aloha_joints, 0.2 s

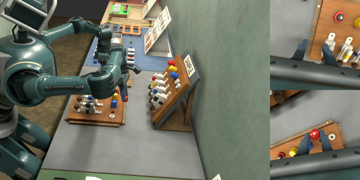R joints 107 35 -95 108 -88 92 -82, 455 -131 910, 19 -10 -98, -43 -90 1, 26. L joints 99 42 -85 113 100 -97 56, 401 144 904, 1 -1 -100, -27 -96 0, 42. Torso joints 258. Base. Camera 141 -1335 1595, 25 85 -46, 97 -24 8
[1.728, 0.735, -1.492, 1.979, 1.749, -1.685, 0.985, 0.38, 1.866, 0.610, -1.665, 1.879, -1.531, 1.605, -1.439, 0.24, 0.258, 0.000, 0.000, 0.000]

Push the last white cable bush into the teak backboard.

[1.711, 0.836, -1.493, 1.922, 1.717, -1.703, 0.826, 0.38, 1.861, 0.465, -1.664, 1.824, -1.517, 1.581, -1.400, 0.00, 0.261, 0.000, 0.000, 0.000]
